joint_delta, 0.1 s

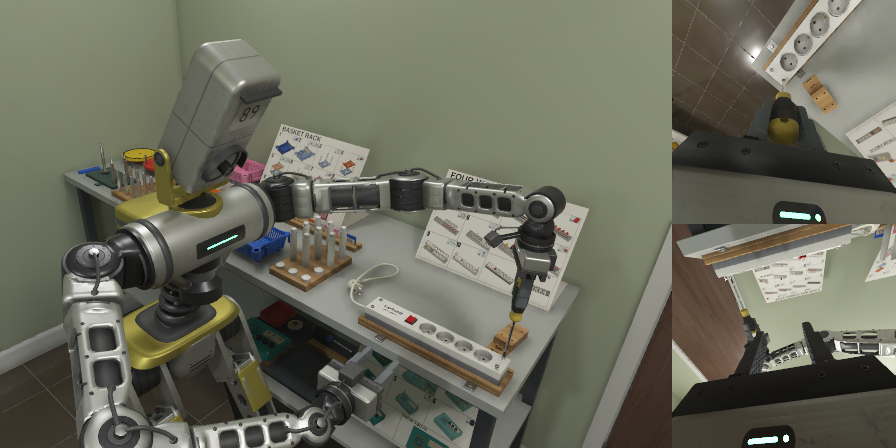R joints 70 29 -98 93 16 27 -129, 426 105 145, 1 100 0, -100 1 -1, 50. L joints 100 36 -87 40 88 -102 -149, 581 382 222, 0 0 -100, -46 89 0, 33. Torso joints 373. Base. Camera 774 -537 793, -53 72 -45, 79 61 5

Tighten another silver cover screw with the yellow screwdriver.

L499492511489487492711490 B500500500
